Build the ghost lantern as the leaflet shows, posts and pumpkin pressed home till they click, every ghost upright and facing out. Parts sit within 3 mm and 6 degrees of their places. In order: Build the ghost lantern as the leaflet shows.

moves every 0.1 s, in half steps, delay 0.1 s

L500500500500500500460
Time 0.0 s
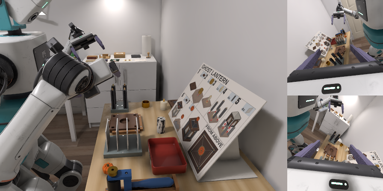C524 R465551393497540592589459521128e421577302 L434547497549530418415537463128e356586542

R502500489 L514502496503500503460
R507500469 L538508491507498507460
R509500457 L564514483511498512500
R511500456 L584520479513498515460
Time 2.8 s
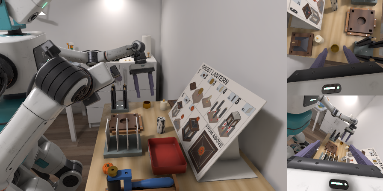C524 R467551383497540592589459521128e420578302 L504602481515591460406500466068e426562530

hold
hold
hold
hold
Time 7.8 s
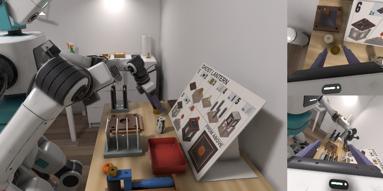C524 R467551383497540592589459521128e420578302 L519612464540590517539500408068e439565504

hold
L500500500500500500460
L500500500500500500460
L500500500500500500460
hold
L500500500500500500460
L500500500500500500460
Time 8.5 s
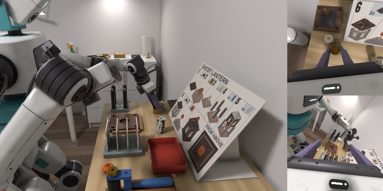C524 R467551383497540592589459521128e420578302 L519612464540590517539500408042e439565504

L500500500500500500490
L500500500500500500490
L500500500500500500490
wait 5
L493480493500504500500
L481458485500512500500
L459454471500520500500
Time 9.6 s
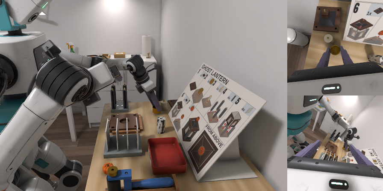C524 R467551383497540592589459521128e420578302 L518609463540590516536500407042e439564504

L438460458500524500500
L427470447500528500500e496484526
L419480443500530503500e497484521
L418490442500530503500
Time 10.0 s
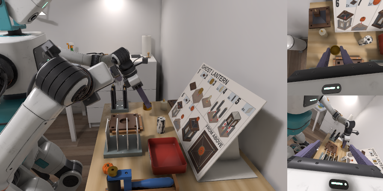C524 R467551383497540592589459521128e420578302 L507601455543590509520500402042e438562510

R500500500 L418496442500528503500
L421502442499528501500e500490506
L427512447499526501500e502488504
L446520462500520503500
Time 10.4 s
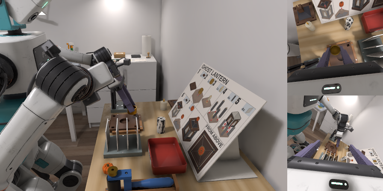C524 R467551383497540592589459521128e420578302 L487600441544590498496500400042e438561512

L468524476500514503500
L485516489500508500500
hold
hold
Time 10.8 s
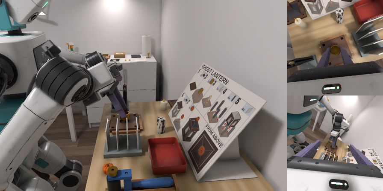C524 R467551383497540592589459521128e420578302 L480604436543590494487500401042e437562512

hold
hold
L499504499
L497512497
L497518497
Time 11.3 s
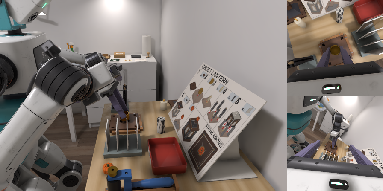C524 R467551383497540592589459521128e420578302 L480605436543590494487500401042e437563512

L500518500
L501520501
L500524500
L500516500
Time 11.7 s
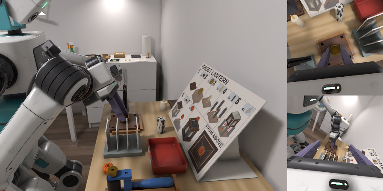C524 R467551383497540592589459521128e420578302 L480609436543590494487500401042e436565512

hold
hold
L500502500500500500522
hold
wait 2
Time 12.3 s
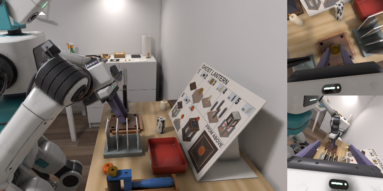C524 R467551383497540592589459521128e420578302 L480611436543590494487500401048e436566512

hold
hold
L503486503500500500496
L506460505500498500500
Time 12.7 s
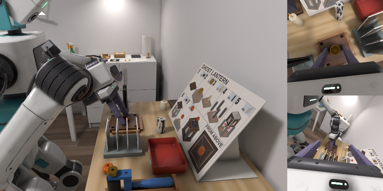C524 R467551383497540592589459521128e420578302 L480611436543590494487500401064e436566512

L522444517500494500500
L549444536500488500500
L571452553499484501500
L580462561500484500500
